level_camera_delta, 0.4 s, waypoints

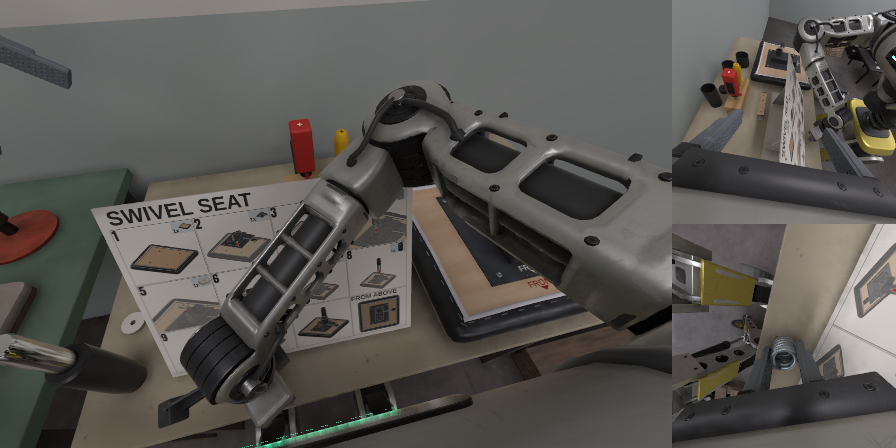R -107 486 53, 0 100 0, -67 0 74, 31. L -285 120 232, 81 58 11, 14 0 -99, 110. Base. Head -12 52. Camera 1249, 0 79 61, 100 0 0

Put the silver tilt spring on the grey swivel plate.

R501449500500500500469 B500500500
